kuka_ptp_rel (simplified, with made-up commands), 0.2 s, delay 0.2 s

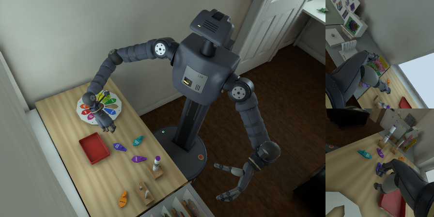R joints 23 57 -37 88 102 -71 -73, 438 -300 85, -10 9 -99, 16 98 8, 25, tips 15 27 125, 23 67 125, 7 67 125, -10 40 66, -21 39 60. L joints 23 49 20 118 67 -90 89, 520 348 447, 42 -79 -45, -73 -59 35, 96, tips 15 12 123, 21 -106 124, 4 -106 125, -13 -107 122, -28 -104 102. Torso joints 748. Base. Camera 992 291 1317, -56 -28 -78, -57 81 12

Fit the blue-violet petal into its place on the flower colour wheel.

R: PTP_REL {A1 3.58, A2 -6.46, A3 -2.61, A4 -5.28, A5 -1.64, A6 -2.46, A7 2.24}
R: GRIP(25.5)
L: PTP_REL {A1 0.00, A2 0.01, A3 0.02, A4 0.13, A5 0.00, A6 -0.05, A7 0.09}
